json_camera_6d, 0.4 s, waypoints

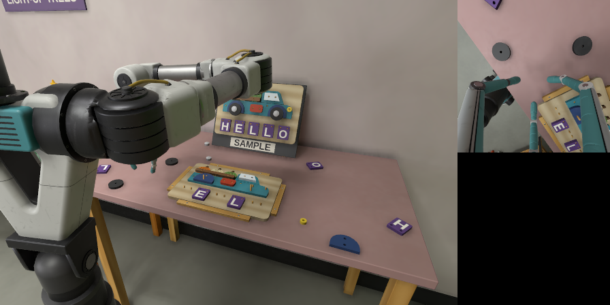R -280 44 917, 2 89 45, 99 -9 13, 68, tips 0 -41 199, 35 20 200, -35 21 199. Base. Camera 546, -1 -88 -47
{"arm": {"position": [-0.280, 0.044, 0.917], "rotation": [-0.161, -0.444, 0.881, 0.987, -0.090, 0.135], "gripper": 0.068, "thumb": [0.000, -0.041, 0.199], "index": [0.035, 0.020, 0.200], "middle": [-0.035, 0.021, 0.199]}, "base": [0.000, 0.000, 0.000]}

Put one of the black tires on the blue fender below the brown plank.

{"arm": {"position": [-0.391, 0.059, 0.926], "rotation": [-0.165, -0.447, 0.879, 0.986, -0.088, 0.140], "gripper": 0.069, "thumb": [0.000, -0.041, 0.199], "index": [0.036, 0.020, 0.200], "middle": [-0.035, 0.021, 0.200]}, "base": [0.000, 0.000, 0.000]}
